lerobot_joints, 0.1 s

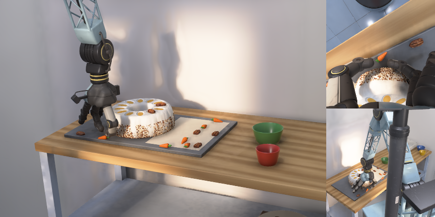R joints 7 43 8 120 -17 17 -65, 605 3 35, 0 1 -100, 17 99 1, 32, tips 0 -29 158, 30 125 157, 0 27 160, -30 125 157. Torso joints 606. Base. Camera -303 -1434 669, 60 74 -32, 76 -64 -6
{"j1.pos": 6.7, "j2.pos": 43.4, "j3.pos": 8.1, "j4.pos": 120.4, "j5.pos": -17.5, "j6.pos": 17.2, "j7.pos": -64.6, "grip.pos": 21, "thumb_x.pos": 0.0, "thumb_y.pos": -28.9, "thumb_z.pos": 157.6, "index_x.pos": 30.3, "index_y.pos": 124.9, "index_z.pos": 156.8, "middle_x.pos": 0.0, "middle_y.pos": 26.8, "middle_z.pos": 160.2, "ring_x.pos": -30.3, "ring_y.pos": 124.7, "ring_z.pos": 156.8, "t1.pos": 605.8, "forward.pos": 0.0, "left.pos": 0.0, "turn_left.pos": 0.0}

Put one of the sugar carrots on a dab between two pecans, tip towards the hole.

{"j1.pos": 6.1, "j2.pos": 45.0, "j3.pos": 7.4, "j4.pos": 119.9, "j5.pos": -17.8, "j6.pos": 16.0, "j7.pos": -64.2, "grip.pos": 20, "thumb_x.pos": 0.0, "thumb_y.pos": -26.9, "thumb_z.pos": 157.6, "index_x.pos": 30.3, "index_y.pos": 124.4, "index_z.pos": 156.6, "middle_x.pos": 0.0, "middle_y.pos": 24.8, "middle_z.pos": 160.2, "ring_x.pos": -30.3, "ring_y.pos": 124.7, "ring_z.pos": 157.1, "t1.pos": 605.8, "forward.pos": 0.1, "left.pos": 0.0, "turn_left.pos": 0.0}
